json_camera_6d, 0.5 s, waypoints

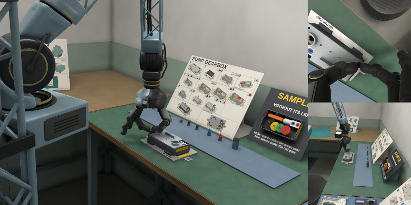R -14 109 1329, -3 95 32, -96 -11 26, 4, tips 0 -16 158, 30 98 175, 0 11 160, -30 98 175. Camera 579, 5 -95 -32
{"arm": {"position": [-0.014, 0.109, 1.329], "rotation": [-0.279, 0.300, -0.912, -0.960, -0.112, 0.257], "gripper": 0.004, "thumb": [0.000, -0.016, 0.158], "index": [0.030, 0.098, 0.175], "middle": [0.000, 0.011, 0.160], "ring": [-0.030, 0.098, 0.175]}}

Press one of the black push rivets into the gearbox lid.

{"arm": {"position": [-0.014, 0.112, 1.330], "rotation": [-0.279, 0.300, -0.912, -0.960, -0.112, 0.257], "gripper": 0.000, "thumb": [0.000, -0.009, 0.154], "index": [0.030, 0.099, 0.175], "middle": [0.000, 0.001, 0.155], "ring": [-0.030, 0.099, 0.175]}}
